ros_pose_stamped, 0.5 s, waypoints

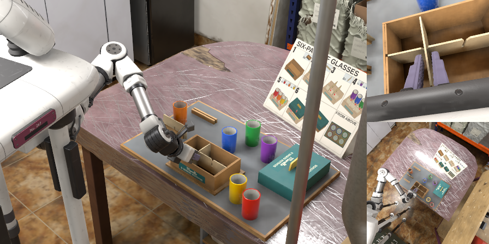R 559 -293 74, 70 -18 -69, -25 -97 0, 15. Base. Camera -666 -967 1175, 71 41 -57, 50 -87 -1
pose: {position: {x: 0.5591, y: -0.2931, z: 0.0737}, orientation: {x: 0.912, y: -0.117, z: 0.389, w: 0.049}}
gripper: {position: 0.0151}
base: {forward: 0.0000, left: 0.0000, turn_left: 0.000}

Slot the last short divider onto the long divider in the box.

pose: {position: {x: 0.5734, y: -0.2830, z: 0.1399}, orientation: {x: 0.919, y: -0.045, z: 0.392, w: 0.019}}
gripper: {position: 0.0181}
